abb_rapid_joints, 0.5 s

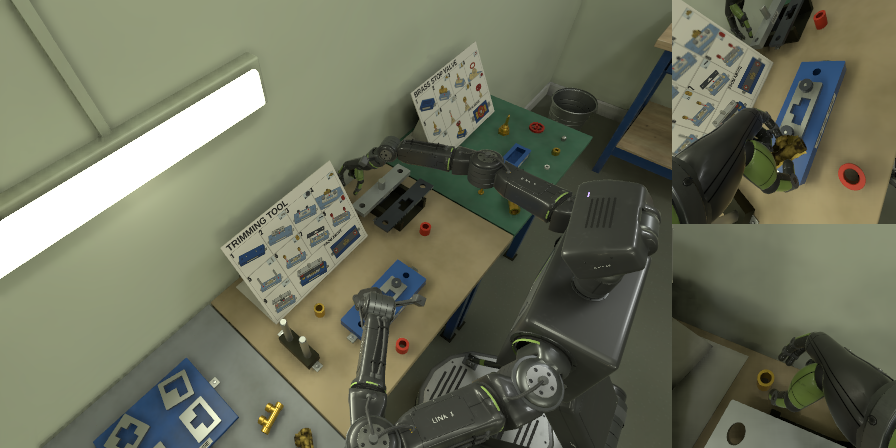R joints 82 21 -86 32 93 -43 23, 747 -199 70, 4 37 -93, 99 -13 -1, 46, tips 15 16 124, 24 77 125, 6 77 125, -10 40 66, -21 39 60. L joints 101 58 -108 124 78 -53 25, 409 166 84, -10 10 -99, -70 70 15, 22, tips 17 -21 107, 17 -70 108, 6 -45 63, -10 -42 56, -22 -42 51. Torso joints 440. Base. Camera 167 585 1143, 39 -47 -79, -81 -58 -6
T_ROB_R: MoveAbsJ [82.2,20.7,-86.4,32.4,93.0,-42.9,22.9], vmax, fine, tool0;
T_ROB_R: g_MoveTo 46.1;
T_ROB_R: Set_thumb [15.0,16.2,124.4];
T_ROB_R: Set_index [23.9,77.2,125.0];
T_ROB_R: Set_middle [6.3,77.4,125.0];
T_ROB_R: Set_ring [-10.1,40.4,66.2];
T_ROB_R: Set_little [-21.1,39.2,59.7];
T_ROB_L: MoveAbsJ [100.9,58.4,-108.1,123.7,78.0,-53.0,24.6], vmax, fine, tool0;
T_ROB_L: g_MoveTo 21.7;
T_ROB_L: Set_thumb [16.9,-20.7,107.3];
T_ROB_L: Set_index [16.8,-70.2,108.0];
T_ROB_L: Set_middle [6.1,-44.6,63.0];
T_ROB_L: Set_ring [-10.2,-42.1,56.3];
T_ROB_L: Set_little [-21.9,-42.0,51.0];
Set_torso [440.0];
Set_base [0.0,0.0,0.0];

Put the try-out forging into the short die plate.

T_ROB_R: MoveAbsJ [82.0,20.8,-86.4,32.5,93.0,-42.7,23.0], vmax, fine, tool0;
T_ROB_R: g_MoveTo 46.0;
T_ROB_R: Set_thumb [15.0,15.9,124.3];
T_ROB_R: Set_index [23.7,76.4,125.1];
T_ROB_R: Set_middle [6.4,77.9,125.1];
T_ROB_R: Set_ring [-10.1,40.4,65.9];
T_ROB_R: Set_little [-21.2,39.3,59.4];
T_ROB_L: MoveAbsJ [96.3,38.8,-106.1,122.4,58.5,-70.4,81.9], vmax, fine, tool0;
T_ROB_L: g_MoveTo 6.7;
T_ROB_L: Set_thumb [16.7,-26.3,105.0];
T_ROB_L: Set_index [17.8,-62.0,104.8];
T_ROB_L: Set_middle [6.2,-44.6,63.0];
T_ROB_L: Set_ring [-10.1,-43.6,55.6];
T_ROB_L: Set_little [-21.5,-42.0,50.8];
Set_torso [442.4];
Set_base [0.0,0.1,0.0];
